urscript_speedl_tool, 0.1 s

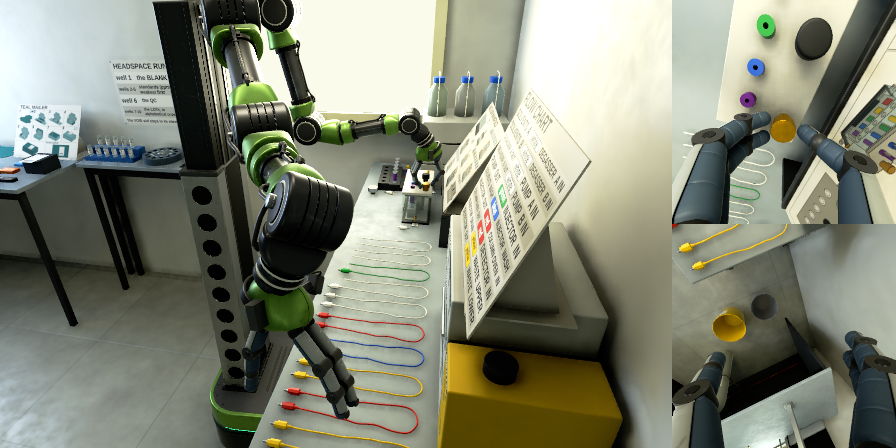R -66 434 381, 13 95 -29, 86 -26 -45, 126, tips 0 -75 146, 12 74 147, -12 74 147. L 301 602 1424, 0 100 0, 100 0 2, 29, tips 0 23 145, 12 -23 146, -12 -23 146. Base. Camera 757, -2 47 88, 100 3 0

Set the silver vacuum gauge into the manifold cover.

speedl(in_tool([0.000, 0.000, 0.000, 0.00, 0.00, 0.00]), a=5) # right
rq_move(0) # right
set_thumb([0.000, 0.000, 0.000]) # right
set_index([0.000, 0.000, 0.000]) # right
set_middle([0.000, 0.000, 0.000]) # right
speedl(in_tool([0.000, 0.000, -0.005, 0.00, 0.00, 0.00]), a=5) # left
rq_move(194) # left
set_thumb([0.000, 0.000, 0.000]) # left
set_index([0.000, 0.000, 0.000]) # left
set_middle([0.000, 0.000, 0.000]) # left
set_base([0.000, 0.000, 0.00])
